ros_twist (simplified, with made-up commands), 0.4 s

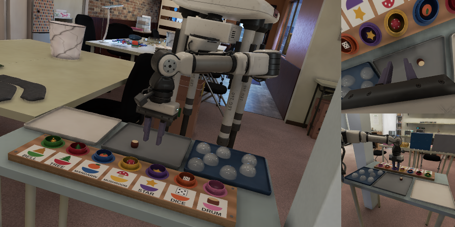R 731 81 71, 0 0 -100, 10 -99 0, 30. Base. Camera 1405 417 411, -87 -38 -32, -45 88 17

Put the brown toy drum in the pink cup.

twist: {linear: {x: -0.065, y: -0.158, z: -0.035}, angular: {x: -0.01, y: 0.00, z: -0.21}}
gripper: {position: 0.030}
cmd_vel: {linear: {x: 0.000, y: 0.000}, angular: {z: 0.000}}
